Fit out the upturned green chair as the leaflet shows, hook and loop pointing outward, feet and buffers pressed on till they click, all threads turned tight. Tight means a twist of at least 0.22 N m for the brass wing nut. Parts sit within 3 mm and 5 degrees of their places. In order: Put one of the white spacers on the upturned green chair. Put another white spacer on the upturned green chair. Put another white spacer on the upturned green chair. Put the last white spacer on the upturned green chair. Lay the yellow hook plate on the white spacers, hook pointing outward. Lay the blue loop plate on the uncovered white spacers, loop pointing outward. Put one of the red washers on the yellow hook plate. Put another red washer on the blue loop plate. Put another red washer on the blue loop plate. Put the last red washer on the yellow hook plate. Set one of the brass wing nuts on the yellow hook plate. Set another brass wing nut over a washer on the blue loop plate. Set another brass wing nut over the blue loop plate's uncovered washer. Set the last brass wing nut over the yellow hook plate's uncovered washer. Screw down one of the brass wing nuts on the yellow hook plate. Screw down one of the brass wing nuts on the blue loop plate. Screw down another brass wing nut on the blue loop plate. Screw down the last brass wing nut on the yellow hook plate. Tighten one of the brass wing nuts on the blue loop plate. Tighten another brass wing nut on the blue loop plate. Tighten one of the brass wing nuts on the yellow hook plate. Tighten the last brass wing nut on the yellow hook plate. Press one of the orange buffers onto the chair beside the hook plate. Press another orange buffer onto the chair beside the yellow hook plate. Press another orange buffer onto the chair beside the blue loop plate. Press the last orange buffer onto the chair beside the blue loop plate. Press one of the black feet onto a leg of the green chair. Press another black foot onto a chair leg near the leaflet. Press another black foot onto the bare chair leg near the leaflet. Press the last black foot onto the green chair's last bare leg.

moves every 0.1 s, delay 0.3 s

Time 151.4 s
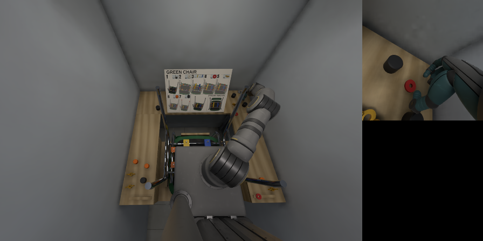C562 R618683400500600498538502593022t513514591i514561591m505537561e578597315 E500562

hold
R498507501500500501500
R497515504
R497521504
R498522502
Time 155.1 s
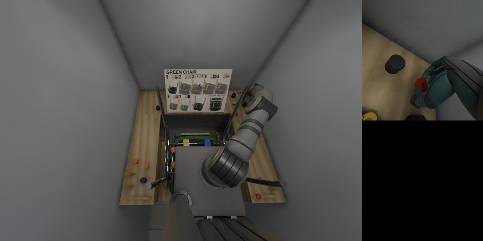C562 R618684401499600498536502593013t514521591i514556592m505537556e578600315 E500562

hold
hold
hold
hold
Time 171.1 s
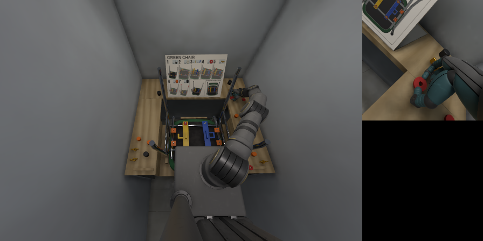C562 R602687404487599496488502599013t514521591i514555592m505537555e579606319 E500562

R500492498500501500500
R499485495499503500500
R499480487497506501500
R498479477496511501500
R496480465494515501500
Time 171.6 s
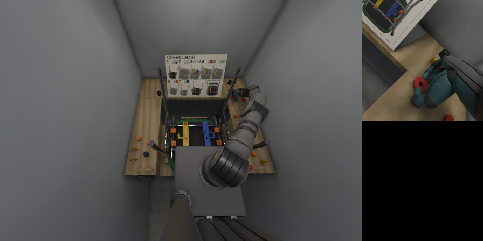C562 R602687404487599496488502599013t514521591i514555592m505537557e579606319 E500562

R493481456493519501500
R490483449492521501500
R487485445491523501500
R481485442491524500500
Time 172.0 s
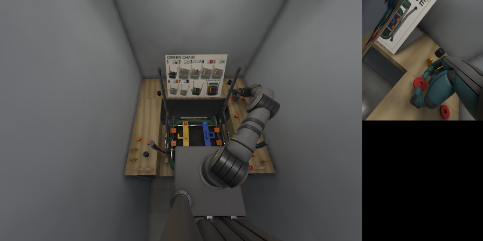C562 R602681398486599494497506600013t514521591i514555592m505537557e581591317 E500562

R475483442491525499500t500502499i501496499
R467481442492526499500t500503499i501495499m500500499
R458481445494526498500t500504498i501495498
R448487451496526498500m500500498
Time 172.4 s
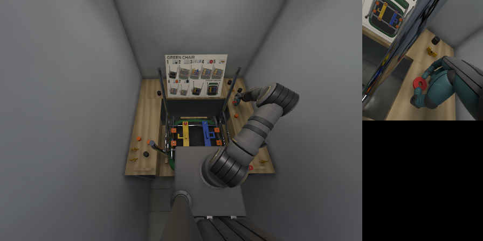C562 R598675382483598490521514597013t514521591i514555592m505537557e577572310 E500562

R440494458498526497500
R436506467500526498500
R435518475502526499500e463495506
R437529481503526499500e475508517
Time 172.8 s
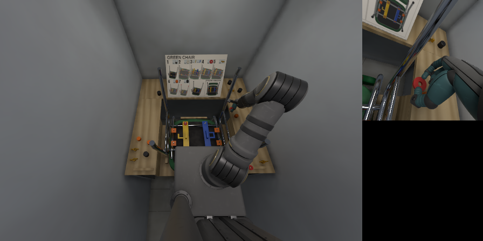C562 R587670365482598489547519586012t514521591i515555592m505537556e564556304 E500562

R439538486503525500500t500502499i501496498
R445544490503524500500t500501499m500500501
R453547493504522501500
R466543495503517501500t500502499i500495498
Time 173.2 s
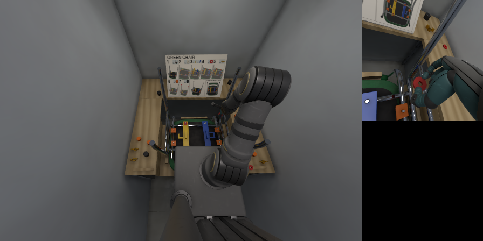C562 R567673356481598496570517569012t514521591i515555592m505537555e551552305 E500562

R478535497502512501500
R488522498501507501500
R495512499t500502499i501496499
Rm500500501
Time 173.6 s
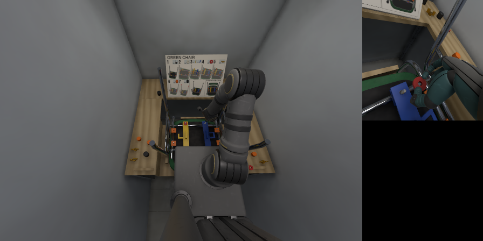C562 R551687353481598504585515551012t514521591i515555592m505537555e547562316 E500562

hold
hold
hold
R501501501502501503500
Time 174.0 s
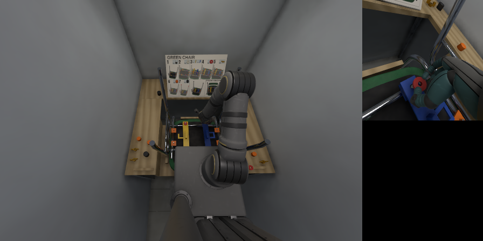C562 R548693353480598506588515545012t514521591i515555592m505537556e546568320 E500562

R501502502504501506500
R501503502504501506500
R501503501503501504500
R500503501
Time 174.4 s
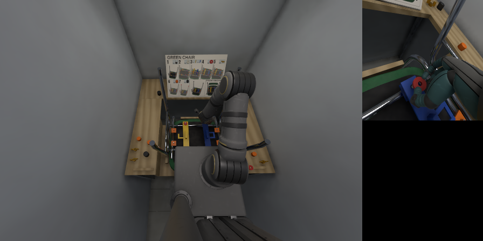C562 R548693353479598507588516545012t514521591i515555592m505537556e546568320 E500562

hold
R500503501
R500504500
R500506500
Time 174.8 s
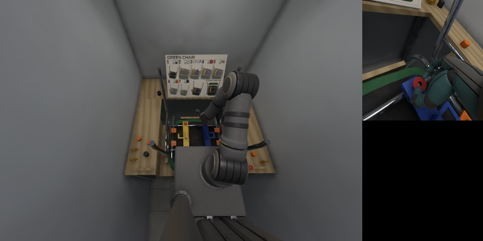C562 R548694354475596510587518545012t514521591i515555592m505537556e549569320 E500562

R500506500
hold
R500502500
hold
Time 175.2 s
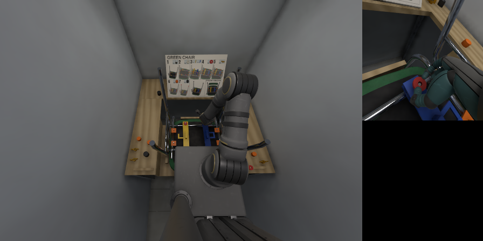C562 R548696354475596510587518545012t514521591i515555592m505537556e549570321 E500562

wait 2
R500505500
R500510500
R500511500
R500508500t500501499i500497499
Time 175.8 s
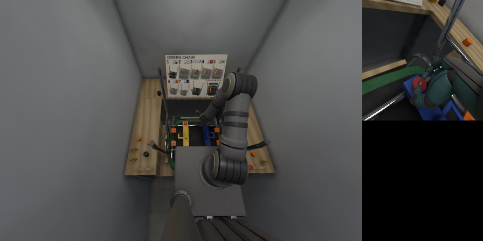C562 R548697354475596510587518545012t514521591i515555592m505537556e549571322 E500562

Ri500499500
Rt500499500i500501500
Rt500498500
Rt500497500i500502500
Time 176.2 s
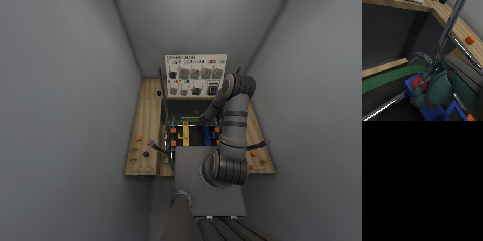C562 R548699354475596510587518545012t514521591i515555592m505537556e550574323 E500562

Rt500497500i500503500
Rt499495500i499507500m500500501
R501500500t499494500i499508500m500500503
Rt499496499i499507499m500500504
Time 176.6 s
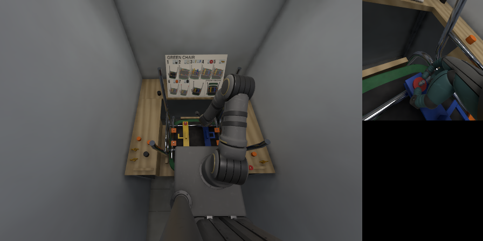C562 R548700354475596510587518545014t514519591i515556592m505537556e550574323 E500562

Rm500500504
Rm500500503
Rm500500502
hold
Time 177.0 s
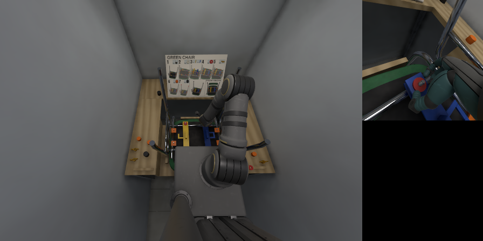C562 R548700354475596510587518545024t513514591i514564592m505537559e550574323 E500562

hold
R504489502500499500500
R509477504500498499500
R521464506500496499500
R534457508499494498500
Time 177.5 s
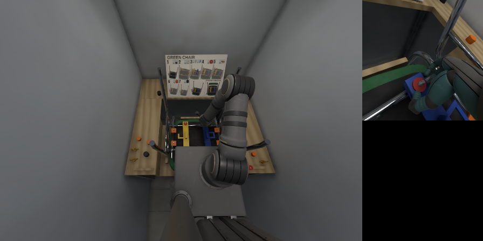C562 R548700354475596510587518545025t513513590i514566591m505537562e550574323 E500562

R547456510499492498500
R556458512499489497500
R563463513498487497500
R566467515498485496500
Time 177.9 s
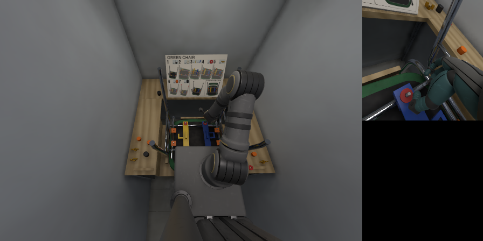C562 R555689356476597509586517549025t513513590i514566591m505537562e551566318 E500562

R568472519498483496500
R568477523498481495500i500499500
R567484530498480494500
R564490537499480493500
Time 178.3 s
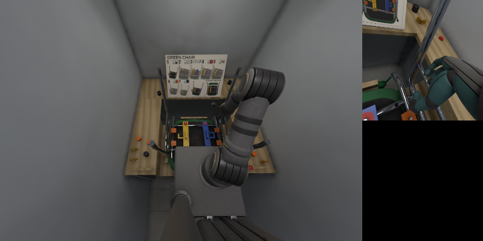C562 R574678360478597504578515560025t513513590i514566591m505537562e555557310 E500562

R560495544500482493500
R556498549500484493500
R554500552501486493500
R551502553501488493500
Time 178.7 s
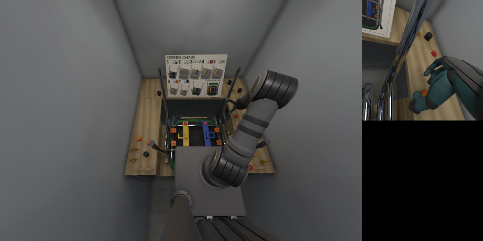C562 R594673370484599498564512576025t513513590i514565591m505537562e564559308 E500562

R548505551501489494500
R543507547501490494500
R537510541502492494500
R530513535502493495500
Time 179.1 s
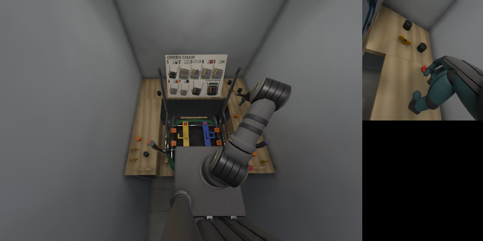C562 R611673386491600496553508585025t513513590i514565591m505537562e571571314 E500562

R522516526502495496500
R514518517501496497500
R507513509
hold
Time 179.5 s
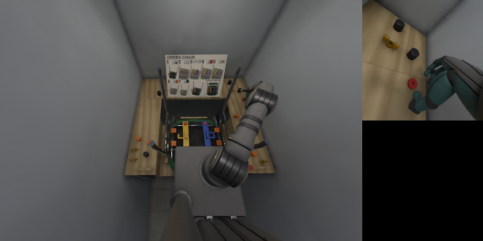C562 R623676398497600496545505589025t513513590i514565591m505537562e576588319 E500562

R501503502
hold
hold
hold
